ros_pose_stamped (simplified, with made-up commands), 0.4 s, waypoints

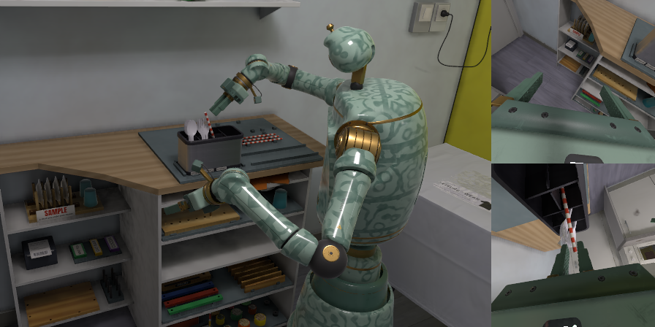R 543 -118 228, 60 38 -70, -54 84 0, 17. L 535 299 92, 71 -41 -57, -49 -87 1, 110. Base. Camera 228 1472 782, 11 -90 -42, -99 -15 7
right_pose: {position: {x: 0.5428, y: -0.1183, z: 0.2276}, orientation: {x: -0.260, y: 0.885, z: 0.107, w: 0.372}}
right_gripper: {position: 0.0167}
left_pose: {position: {x: 0.5347, y: 0.2986, z: 0.0924}, orientation: {x: 0.856, y: -0.224, z: 0.449, w: 0.122}}
left_gripper: {position: 0.1100}
base: {forward: 0.0000, left: 0.0000, turn_left: 0.000}

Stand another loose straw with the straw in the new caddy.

right_pose: {position: {x: 0.5372, y: -0.1221, z: 0.2338}, orientation: {x: -0.260, y: 0.885, z: 0.107, w: 0.372}}
left_pose: {position: {x: 0.5345, y: 0.2984, z: 0.0925}, orientation: {x: 0.856, y: -0.224, z: 0.449, w: 0.122}}
